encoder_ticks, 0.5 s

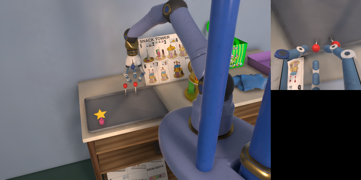R joints 13 50 23 78 -21 57 -15, 617 7 117, -1 0 -100, 87 49 -1, 43, tips 0 -29 146, 26 15 147, -26 15 146. Torso joints 530. Base. Camera -362 517 711, 76 -39 -52, -50 -86 -7
2196,2620,2308,2930,1808,2695,1872,43,0,-29,146,26,15,147,-26,15,146,530,0,0,2048

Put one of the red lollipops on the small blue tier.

2195,2647,2298,2932,1800,2659,1872,33,0,-24,146,20,12,147,-23,13,146,530,0,0,2048
